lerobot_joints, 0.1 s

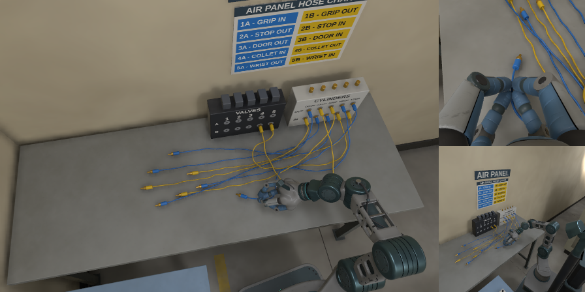R joints 63 -56 -5 125 -51 28 102, 482 45 58, 34 65 -68, 42 -75 -51, 7, tips 0 -13 157, 13 0 158, 0 13 158, -13 0 157. Torso joints 381. Base. Camera 176 331 1226, 43 -16 -89, -33 -94 1
{"j1.pos": 63.3, "j2.pos": -55.8, "j3.pos": -5.0, "j4.pos": 125.4, "j5.pos": -50.8, "j6.pos": 27.7, "j7.pos": 101.7, "grip.pos": 5, "thumb_x.pos": 0.0, "thumb_y.pos": -13.2, "thumb_z.pos": 157.4, "index_x.pos": 13.2, "index_y.pos": 0.0, "index_z.pos": 157.7, "middle_x.pos": 0.0, "middle_y.pos": 13.0, "middle_z.pos": 157.8, "ring_x.pos": -12.6, "ring_y.pos": 0.0, "ring_z.pos": 157.0, "t1.pos": 380.6, "forward.pos": 0.0, "left.pos": 0.0, "turn_left.pos": 0.0}

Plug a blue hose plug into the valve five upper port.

{"j1.pos": 65.2, "j2.pos": -52.7, "j3.pos": 2.8, "j4.pos": 122.6, "j5.pos": -57.0, "j6.pos": 29.6, "j7.pos": 92.8, "grip.pos": 4, "thumb_x.pos": 0.0, "thumb_y.pos": -13.5, "thumb_z.pos": 157.9, "index_x.pos": 13.4, "index_y.pos": 0.0, "index_z.pos": 157.8, "middle_x.pos": 0.0, "middle_y.pos": 11.3, "middle_z.pos": 157.4, "ring_x.pos": -10.8, "ring_y.pos": 0.0, "ring_z.pos": 155.9, "t1.pos": 380.5, "forward.pos": 0.1, "left.pos": 0.0, "turn_left.pos": 0.0}
